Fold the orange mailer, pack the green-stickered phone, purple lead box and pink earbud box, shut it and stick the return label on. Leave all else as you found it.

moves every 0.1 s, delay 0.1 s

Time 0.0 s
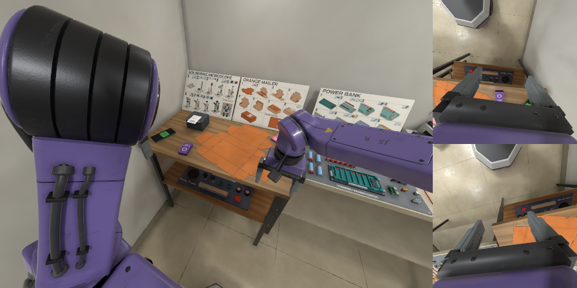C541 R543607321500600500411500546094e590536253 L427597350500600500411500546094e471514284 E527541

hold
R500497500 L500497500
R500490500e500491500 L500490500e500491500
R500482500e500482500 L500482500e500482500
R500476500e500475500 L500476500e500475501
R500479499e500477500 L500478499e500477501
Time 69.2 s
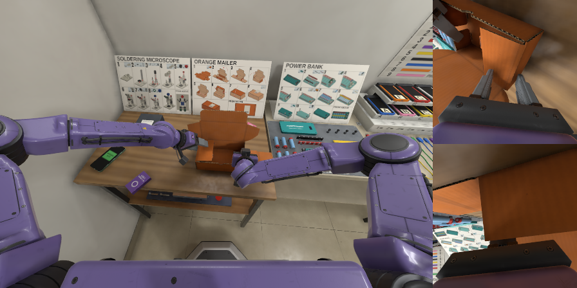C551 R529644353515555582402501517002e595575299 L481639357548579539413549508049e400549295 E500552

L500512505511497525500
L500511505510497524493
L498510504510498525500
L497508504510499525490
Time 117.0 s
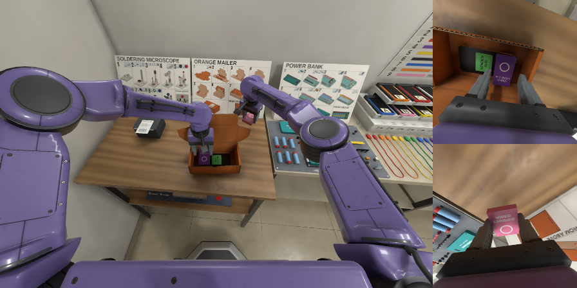C551 R541633398516597521422500562053e561570309 L482634345500600500400500498058e426535297 E500552

L442469474e446477466
L436473473499501500488e443481462
R500499500 L434474472499501500500e442486458
L436476472499501500489e444491455
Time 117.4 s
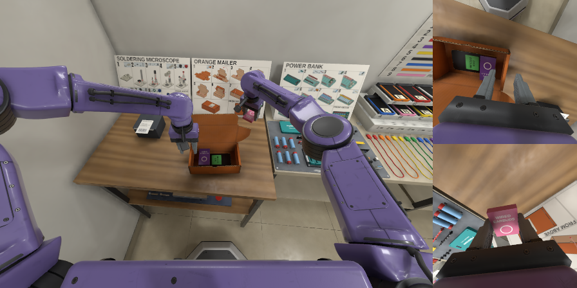C551 R541632398516597520422500562053e561569308 L465623337500600500400500499041e408528285 E500552

L446480476e453496460
L458485481499501501500
L474491488
hold
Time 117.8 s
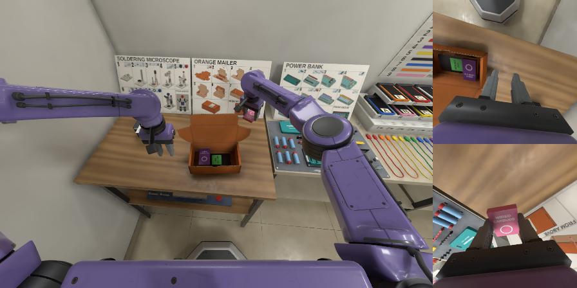C551 R541631398516597520422500562053e561569309 L450617331501600500400501500030e397527276 E500552

hold
hold
hold
hold
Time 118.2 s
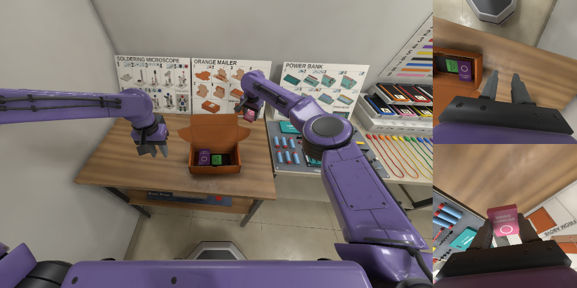C551 R541632398516597520422500562053e561569309 L446616329500600499400500501030e395527273 E500552

R519495490500496500500
R537492478500492500500
R543491461500488500500e585468477
R535493445499487501500e585472469
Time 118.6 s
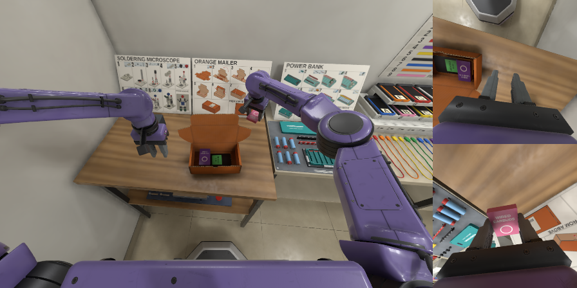C551 R549630393516596522418500557053e576563306 L446616329500600499400500500030e395527273 E500552

R521496434499486501500
R509497428499486501500
R503499425499486500500e557485461
R500500424499486500500e550491461
